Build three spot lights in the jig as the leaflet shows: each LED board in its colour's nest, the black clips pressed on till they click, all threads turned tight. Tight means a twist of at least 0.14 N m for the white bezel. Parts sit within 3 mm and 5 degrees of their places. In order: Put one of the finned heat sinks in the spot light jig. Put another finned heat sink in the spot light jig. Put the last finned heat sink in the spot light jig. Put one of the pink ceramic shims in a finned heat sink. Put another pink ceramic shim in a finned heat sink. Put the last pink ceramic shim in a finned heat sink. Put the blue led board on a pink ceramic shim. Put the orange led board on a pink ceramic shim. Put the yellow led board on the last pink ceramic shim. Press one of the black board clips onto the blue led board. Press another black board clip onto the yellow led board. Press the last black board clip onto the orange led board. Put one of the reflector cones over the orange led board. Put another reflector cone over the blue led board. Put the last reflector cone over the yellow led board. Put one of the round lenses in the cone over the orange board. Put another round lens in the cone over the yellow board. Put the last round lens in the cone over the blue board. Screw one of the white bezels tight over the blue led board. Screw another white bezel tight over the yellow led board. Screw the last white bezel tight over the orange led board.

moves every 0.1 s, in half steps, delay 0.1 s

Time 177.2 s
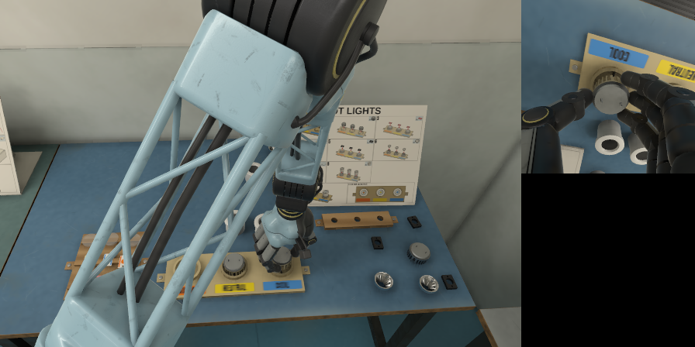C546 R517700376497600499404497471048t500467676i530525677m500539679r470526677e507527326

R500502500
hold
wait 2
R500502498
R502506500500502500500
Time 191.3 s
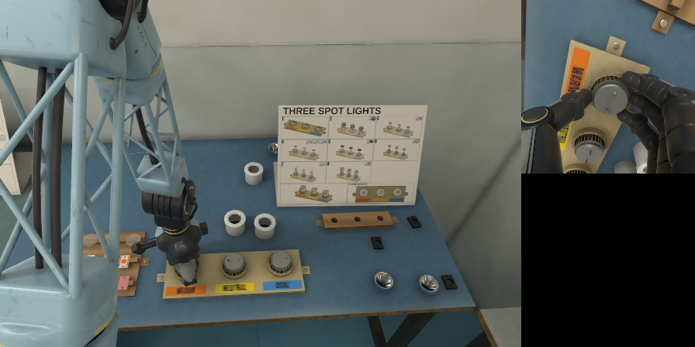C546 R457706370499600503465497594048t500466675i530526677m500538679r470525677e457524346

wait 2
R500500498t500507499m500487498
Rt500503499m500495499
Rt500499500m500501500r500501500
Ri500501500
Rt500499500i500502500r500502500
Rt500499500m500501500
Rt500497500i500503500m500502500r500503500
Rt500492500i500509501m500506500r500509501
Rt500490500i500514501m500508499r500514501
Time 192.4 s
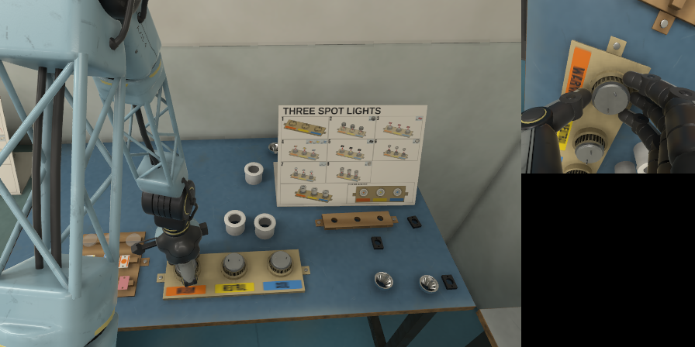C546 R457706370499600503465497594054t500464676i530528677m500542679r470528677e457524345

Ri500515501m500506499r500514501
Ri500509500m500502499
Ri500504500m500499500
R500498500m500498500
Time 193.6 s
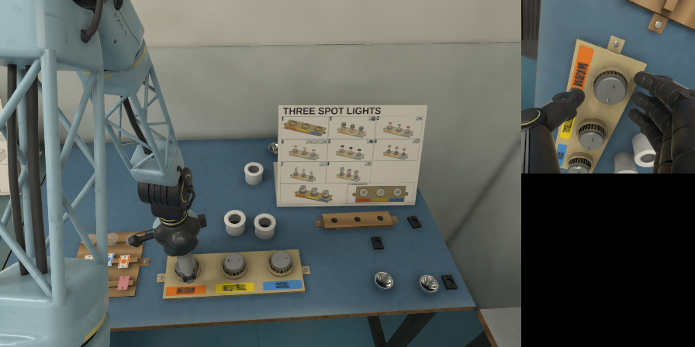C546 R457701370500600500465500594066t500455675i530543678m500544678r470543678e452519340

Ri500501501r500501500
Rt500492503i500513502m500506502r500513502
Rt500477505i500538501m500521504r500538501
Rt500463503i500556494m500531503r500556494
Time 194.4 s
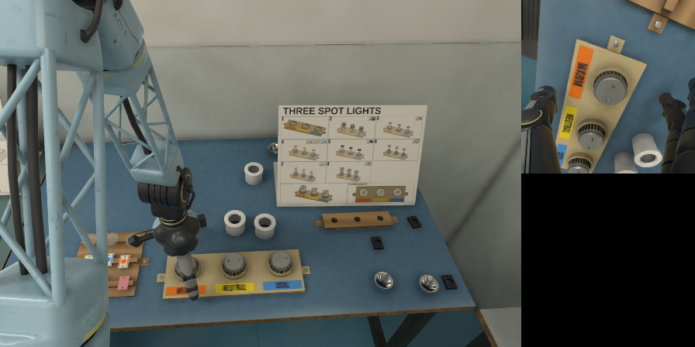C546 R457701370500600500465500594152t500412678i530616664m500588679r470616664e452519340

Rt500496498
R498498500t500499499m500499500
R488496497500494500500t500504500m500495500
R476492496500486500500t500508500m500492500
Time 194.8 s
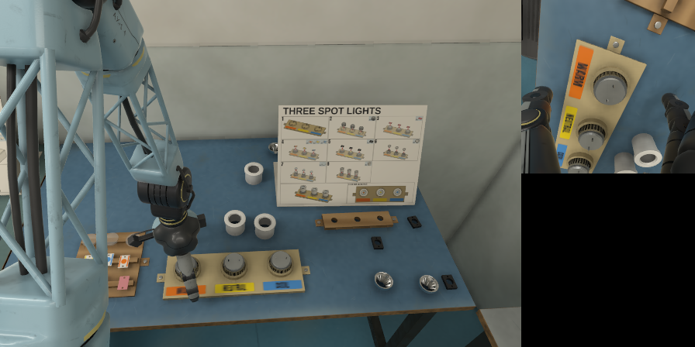C546 R456700370500600500465500594152t500409676i530624657m500589679r470624657e452519340

R467494494500478500500t500510499m500490499
R463498493500474500500t500510499m500490499
R463502493500472500500t500509499m500490499
R460504494500472500500t500507500m500490500
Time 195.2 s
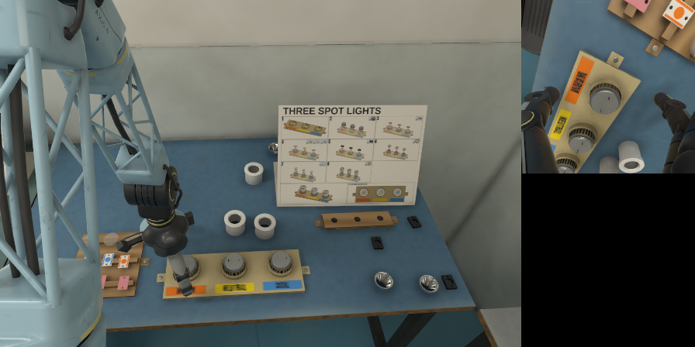C546 R450699369500600500450500587132t500420676i530625657m500576678r470624657e449518339

R460504494500474500500t500506500m500490500
R461504492500474502500t500506500m500489500
R461504492500474502500t500507500m500489500
R461504492500472500500t500508500m500488500
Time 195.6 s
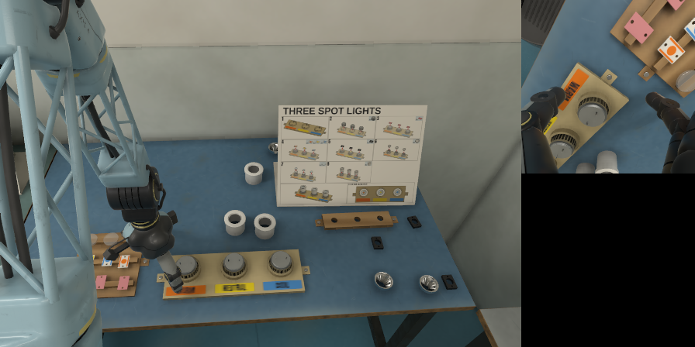C546 R442700368500600500434500576112t500428676i530625657m500564678r470624657e444519339

R460506494500472500500t500508500m500488500
R460504494500474500500t500509500m500488500
R462504495500474500500t500509499m500489495
R460504494500472500500t500509500m500489490
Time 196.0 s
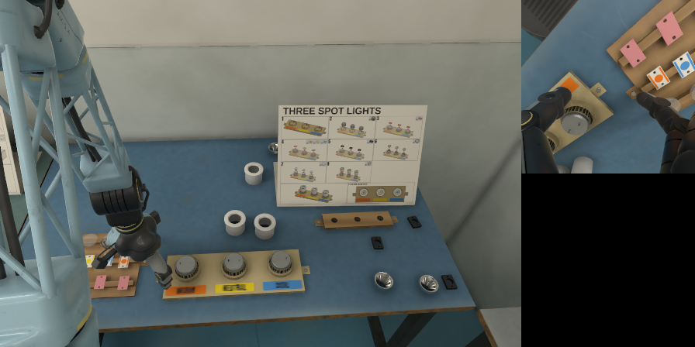C546 R434701366500600500421500561089t500436676i530625657m500549678r470624657e439519340

R460504494500472500500t500509500m500489486
R462504495500474500500t500509500m500490487
R463504493500474502500t500510499m500490492
R461504492500472502500t500510494m500490496
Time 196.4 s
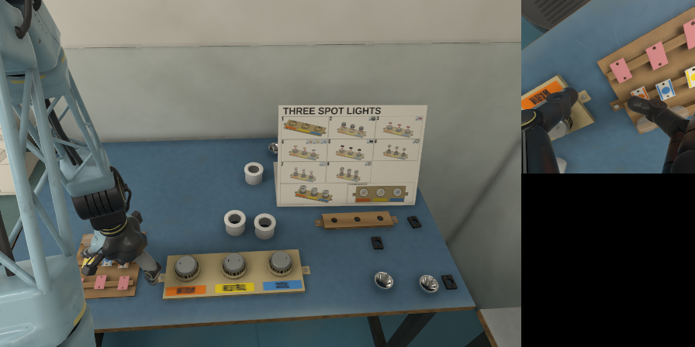C546 R425702365501600500410500545065t500446676i530625657m500535662r470624657e434520340

R462504495500472500500t500511489m500490498
R460506494500474500500t500511485m500494499
R459506492500474500500t500510487m500496500
R461506492500474500500t500510491m500498500
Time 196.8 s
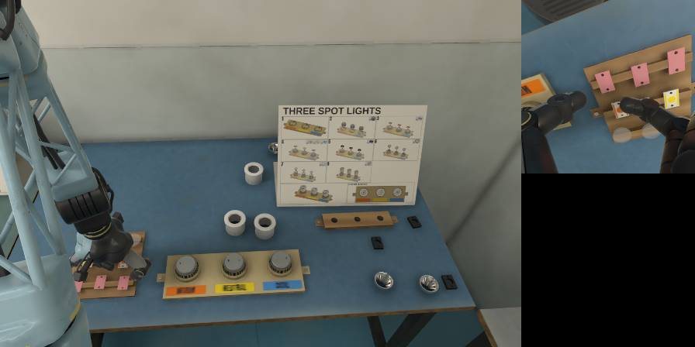C546 R417703364500600500403500526040t500461664i530625657m500525660r470624657e429521340

R462506495500472500500t500508496
R462508495500472500500t500507499
R462510495500474502500t500505501
R463512493500474502500t500502501
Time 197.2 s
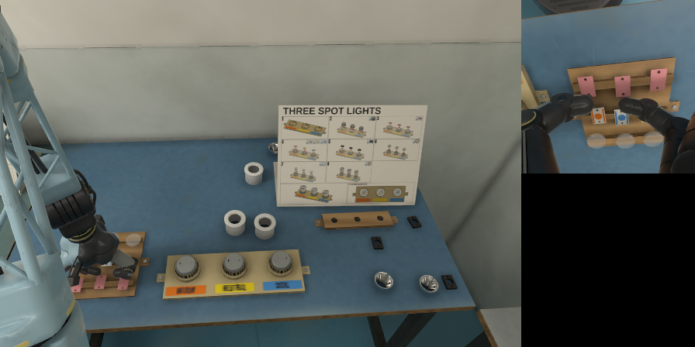C546 R409705362501600500400501506030t500470657i530625657m500523660r470624657e423522340

R470514495500480500500t500503500i500499501m500496499r500499501
R480518497500488500500t500501500i500500499m500499500r500501500
R490516498
R498514500t500502500m500502500
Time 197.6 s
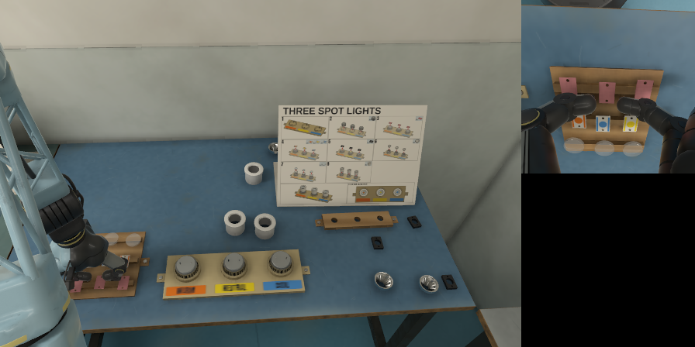C546 R404708362500600500400500494025t500473658i530623658m500522660r470625657e419525342

R500510500
Ri500503497m500501500
Ri500503497
Ri500503497
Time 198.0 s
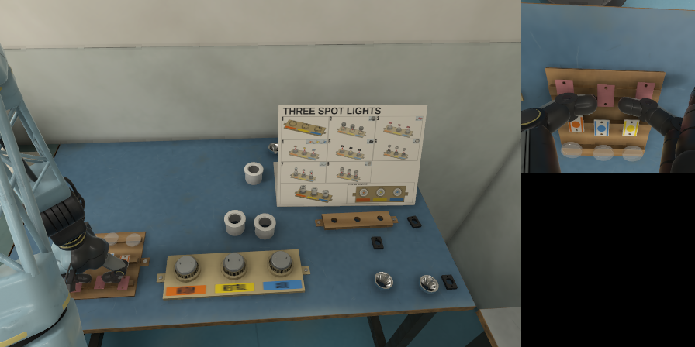C546 R404710362500600500400500494025t500474658i530619662m500523660r470624658e417527343

Ri500503497
Ri500503497
Ri500503497
R502502499500498500500
R505504497i500505496
R504506499i500506495
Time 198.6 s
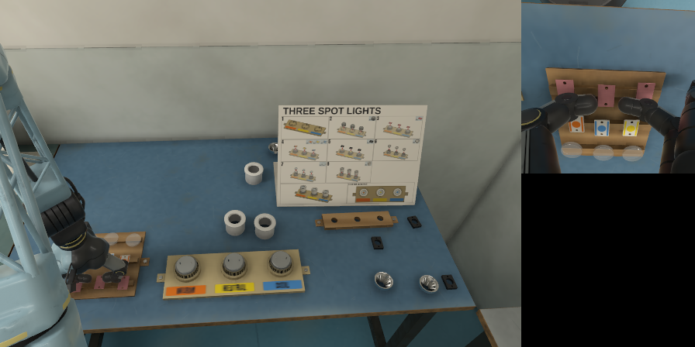C546 R404710361500600500400500493025t500474658i530615665m500523660r470624658e417527343

R502508500
R500510500i500505496
R500510500i500505496
R500510500i500505496
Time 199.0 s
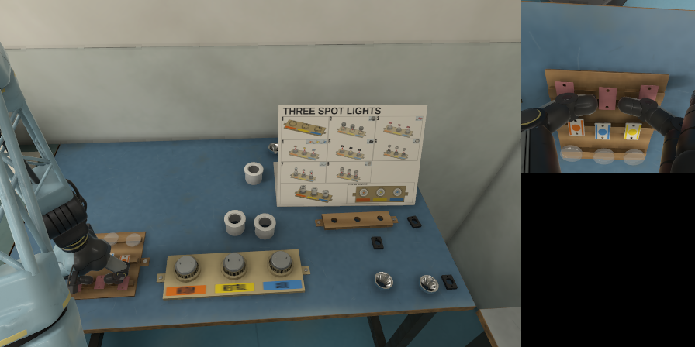C546 R404712361500600500400500493025t500474658i530620661m500523660r470624658e416528345

R500508500i500503497
R500500500
Ri500502498m500500501
hold
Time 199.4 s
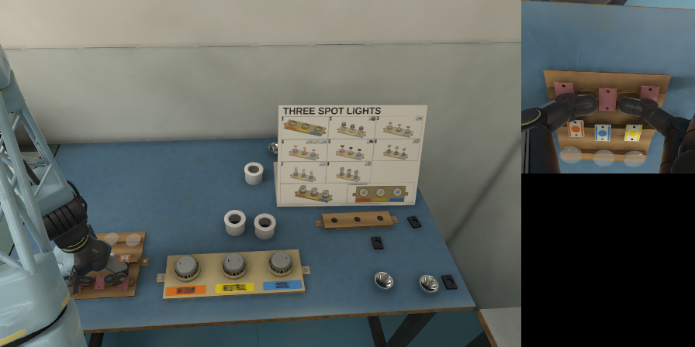C546 R404712361500600500400500493025t500474657i530624658m500523660r470624658e416529345

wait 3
Rt500502500m500498500
Rt500505500m500495500
hold
Rm500496500
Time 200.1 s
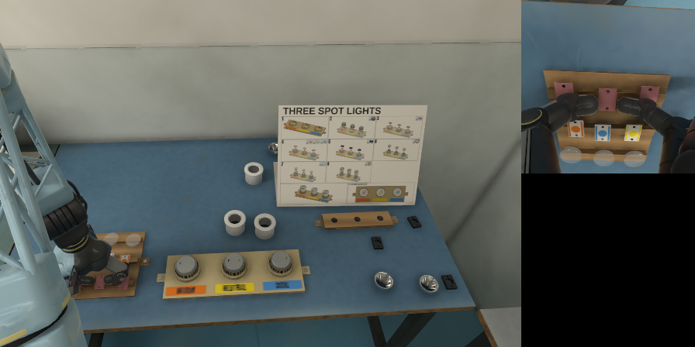C546 R404712361500600500400500493020t500477657i530625657m500520660r470624658e416529345

Rt500503500m500496500
Rt500498500m500499500
R500502500t500500499i500497503m500497498r500499501
Rt500501499i500493506m500496498r500495505
Rt500503499m500495498r500492507
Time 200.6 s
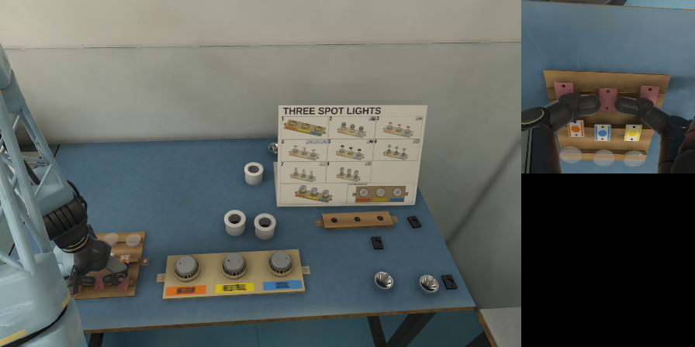C546 R404712361500600500400500493016t500478657i530625657m500518660r470624658e416529345

Ri500492506r500491507
Ri500492506r500492506
Ri500492506r500494504
Ri500492505r500494504
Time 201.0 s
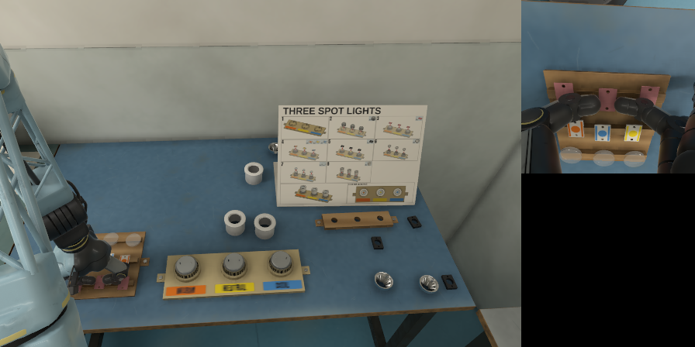C546 R404712361500600500400500493016t500478657i530615665m500518660r470614666e416529345

Ri500493505r500494504
Ri500494503r500494504
R500500500i500495503
R500492500
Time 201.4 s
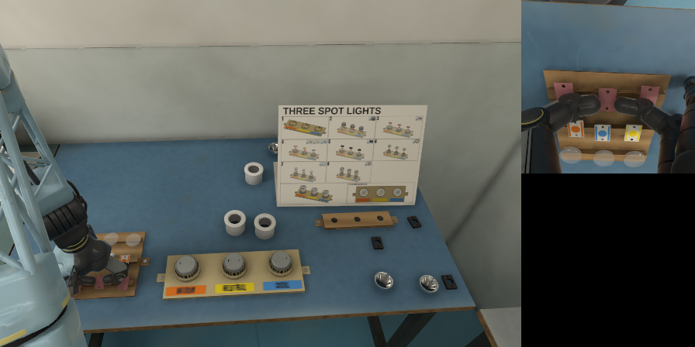C546 R404712361500600500400500493016t500478657i530607671m500518660r470607670e416529345

R502480499i500496502
R510458500500504500500
R524446504500514500500
R551452511500542500500
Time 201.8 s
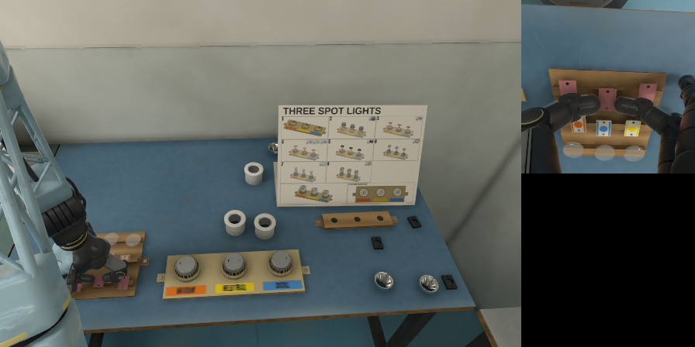C546 R405708361500600500400500494016t500478658i530601673m500518660r470605672e419525342

R577470515500566500500
R590486518500580500500
R593492517500580500500
R593496517500580500500
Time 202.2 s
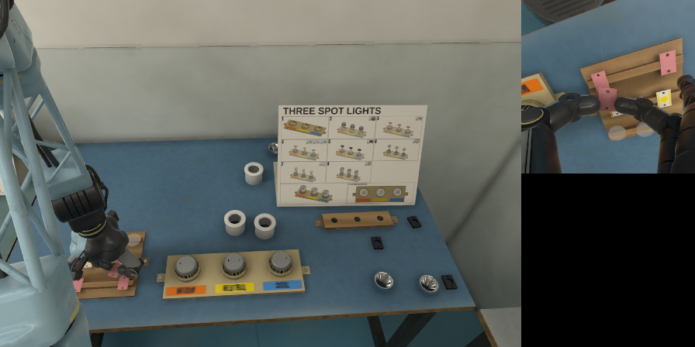C546 R418701364500600500406500534016t500478658i530601674m500518660r470605672e430519338

R593496517500580500500
R592498519500580500500
R588496518500578500500
R581498516500572500500
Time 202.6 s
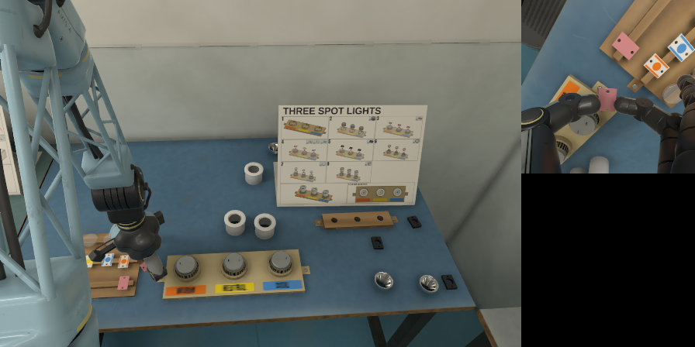C546 R437700368500600500440500580016t500478658i530601674m500518660r470605672e441519339

R571500514500562500500
R557502510500548498500
R543504509500536498500
R528506505500522500500
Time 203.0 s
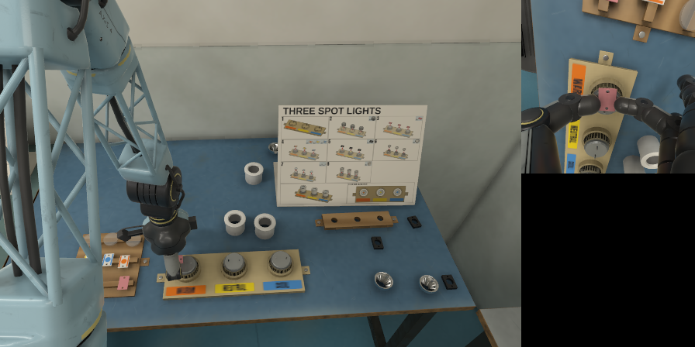C546 R452700371500600500482500598016t500478658i530601674m500518660r470605672e449519340

R517510504500510500500
R508510502
R500508500500500498500
hold
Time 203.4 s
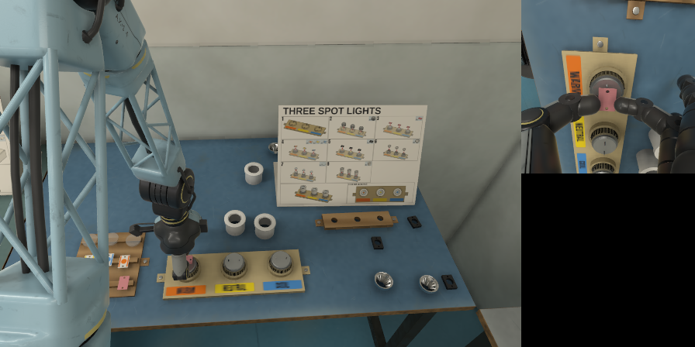C546 R457702372500600500493500600016t500478658i530601674m500518660r470605672e452521342

hold
hold
R500502500
R500504500
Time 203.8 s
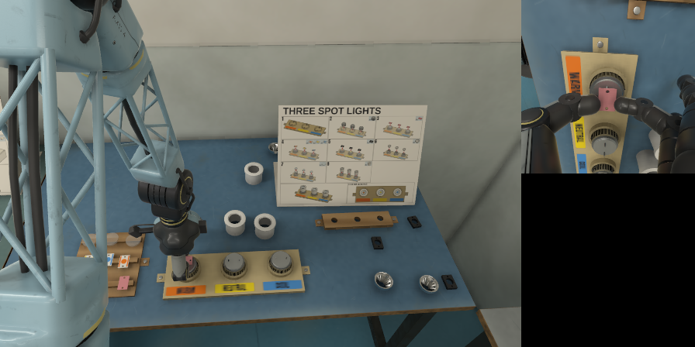C546 R456702372500600500493500600016t500478658i530601674m500518660r470605672e451521342

R500506498500498502500
R500506498
R500506498
R500506500
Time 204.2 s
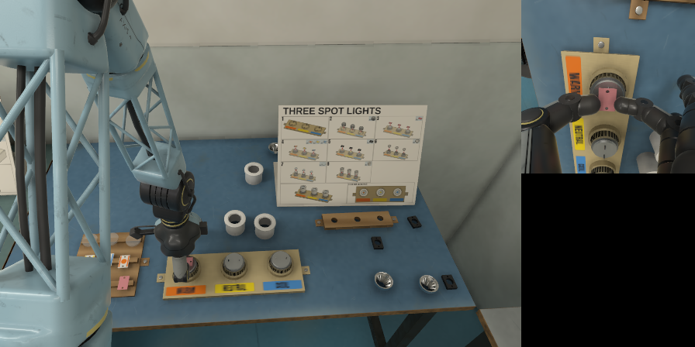C546 R457703371499600500492500600016t500478658i530601674m500518660r470605672e452522343

R500506500
R502508500
R500510500
R500512500
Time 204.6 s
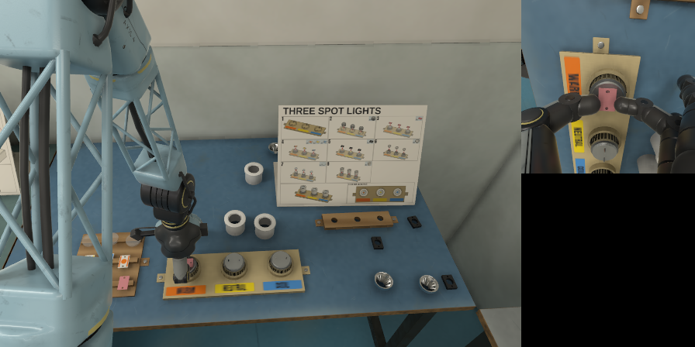C546 R457705371499600500492500600016t500478658i530601674m500518660r470605672e453523345

R500510500
R500500500
hold
hold
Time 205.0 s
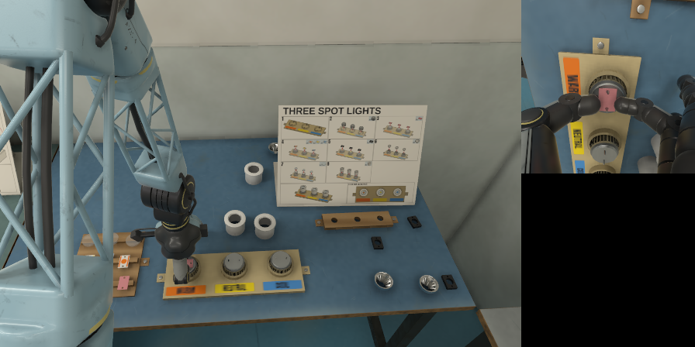C546 R456706371499600500492500600016t500478658i530601674m500518660r470605672e453524346

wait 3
R500500500m500496499
R500498500500502500500t500501500m500498500
Rt500499500m500501500
hold
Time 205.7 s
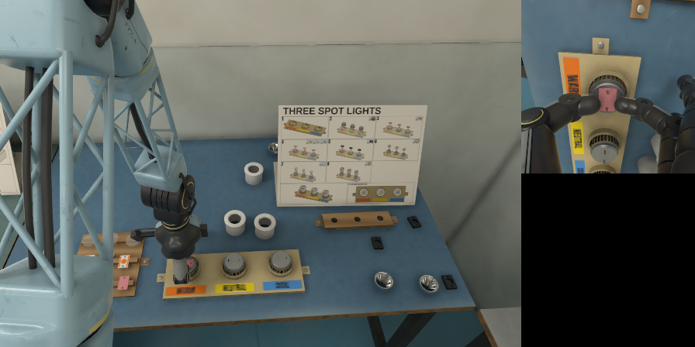C546 R456706371499600500492500600016t500478658i530601674m500518660r470605672e453523346

Rt500498500
Rt500496500i500509495m500504500r500507495
Rt500497500i500516490m500504500r500513491
Ri500516489r500513490
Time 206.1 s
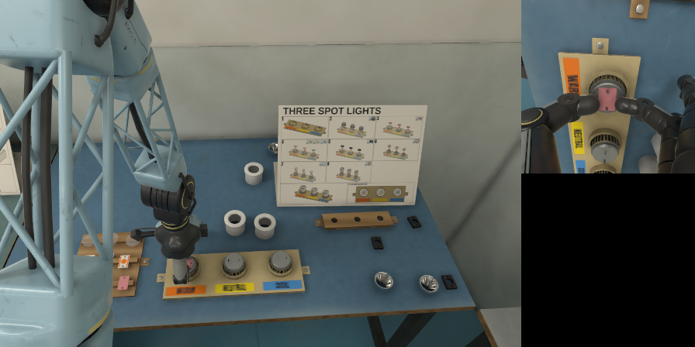C546 R456706371499600500493500600019t500477658i530602673m500519660r470606671e453523345

Ri500514489r500512491
Ri500510492m500501500r500508493
Rr500506495
Ri500504497
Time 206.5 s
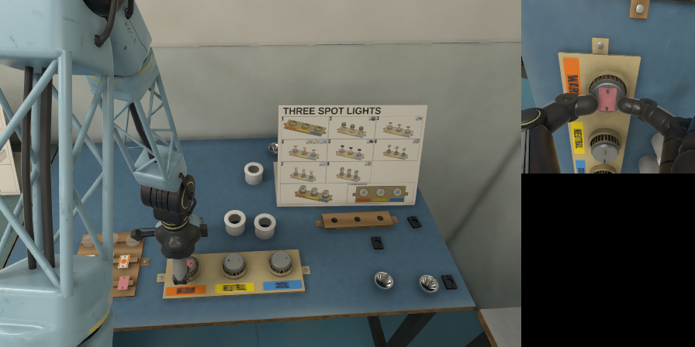C546 R456706371499600500493500600024t500475657i530620660m500523660r470623659e453523345

Rr500505496
R500492500
R498480500r500502498
R489460495500508500500
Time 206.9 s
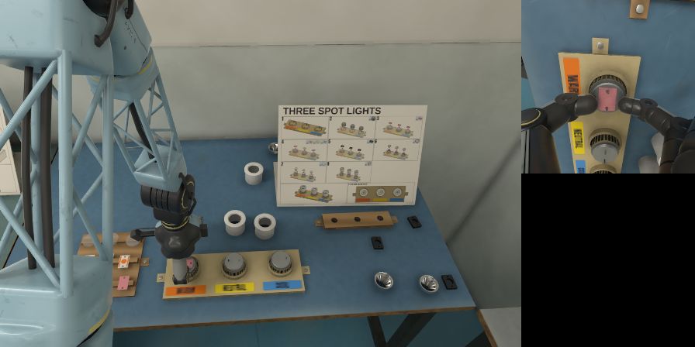C546 R456705371499600500493500600025t500474658i530624657m500523660r470624657e453523345

R477448492500520500500
R459456490500538500500
R446476486500554500500
R438490484499562498500
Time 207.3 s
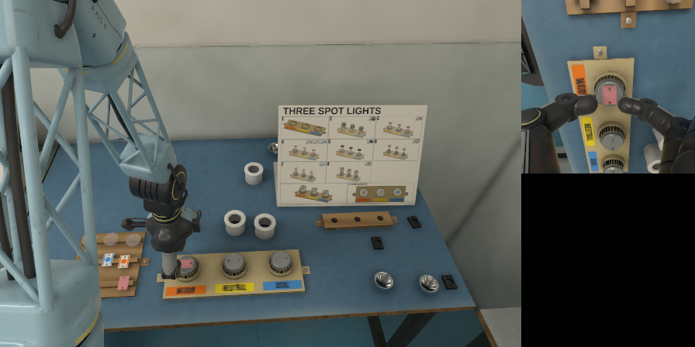C546 R452696370499600501507499600025t500474658i530624657m500523660r470624657e446516336

R436494482499564498500
R436496482500566500500
R438500483500566500500
R438504483500566500500
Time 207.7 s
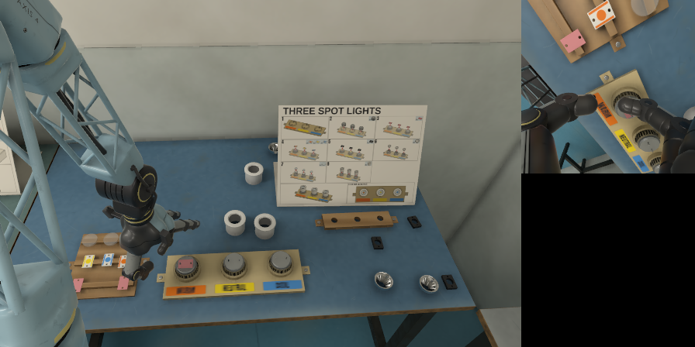C546 R439695367501600500551499586025t500474658i530624657m500523660r470624657e431515331

R432508483500568498500
R431514481502572499500
R436528482502566499500
R448550485500552500500
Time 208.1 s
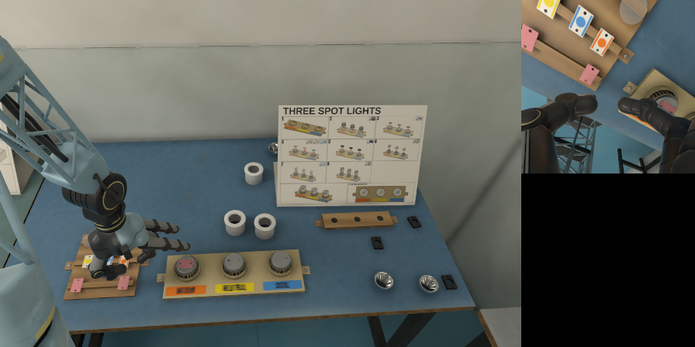C546 R426696363502600500586498551025t500474658i530624657m500523660r470624657e416517328

R467558492500532500500
R484554496500514500500
R496536499
R500520500
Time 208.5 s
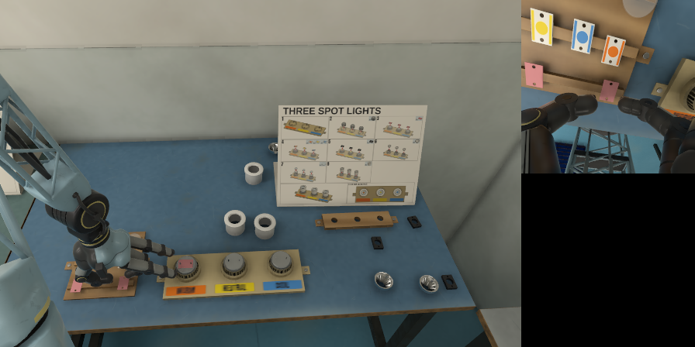C546 R418707361503600500596497526025t500474658i530624657m500523660r470624657e409525336

R501508502
R500502500501500502500
R500500500
hold
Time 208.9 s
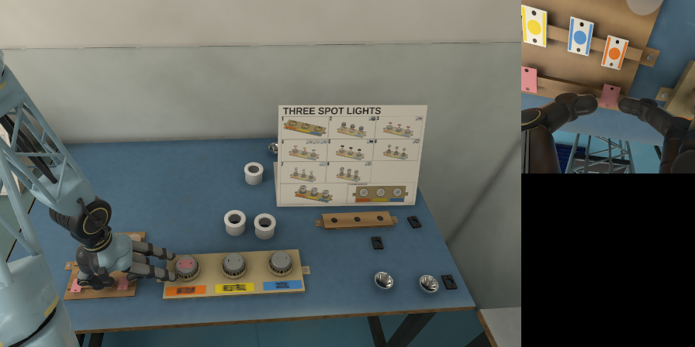C546 R418710361502600500596498527025t500474658i530624657m500523660r470624657e412527340

hold
R502500500
R506500501500498500500
R506504501
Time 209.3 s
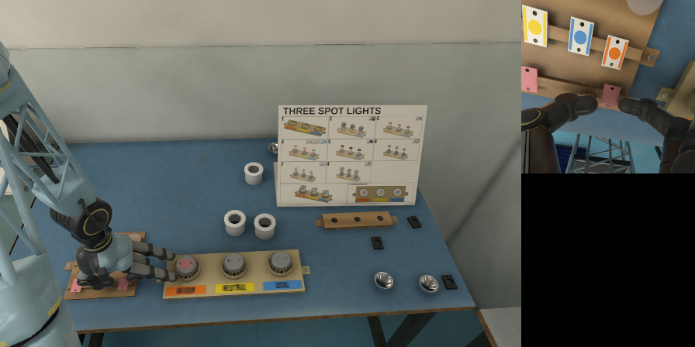C546 R418710361502600501596498526025t500474658i530624657m500523660r470624657e414526341

R504508501500498500500
R502512500
R502510500
R500508500
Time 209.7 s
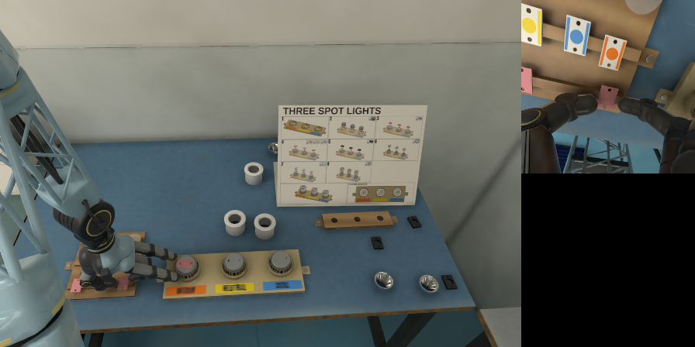C546 R419711361502600501596498528025t500474658i530624657m500523660r470624657e415527343

R500508500
R500500500
Rt500500501
hold
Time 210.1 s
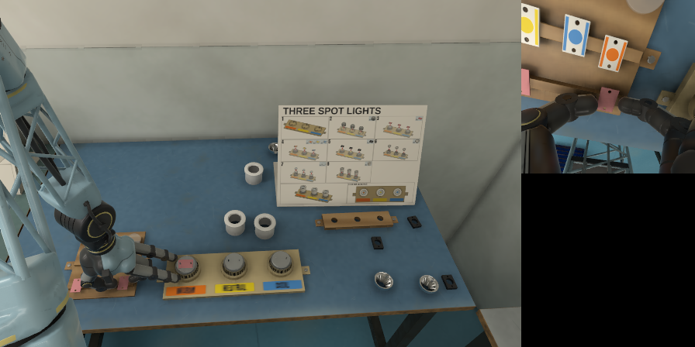C546 R419712361502600501596498528025t500475657i530624657m500523660r470624657e417528345

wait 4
Rt500504500m500496500
Rt500505500m500495500
hold
Rt500504500m500495500
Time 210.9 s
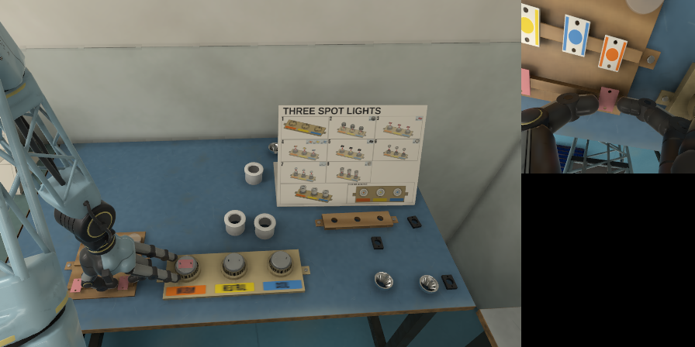C546 R419712361502600501596498528020t500477658i530624657m500520660r470624657e416528344

Rm500495500
Rt500499500i500499501m500498499
Rt500501499i500493506m500495497r500494505
Rt500501498r500493506
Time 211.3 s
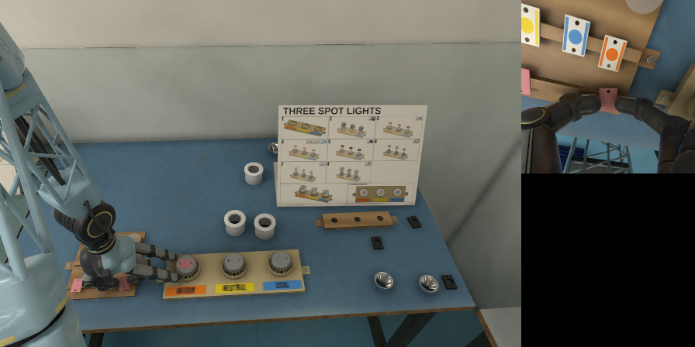C546 R419712361502600501596498528016t500479658i530624657m500518661r470624657e416528344

Rt500503498i500492506m500494497r500493506
Ri500492506r500492506
Ri500492506r500492506
Rt500503499i500492505r500492506
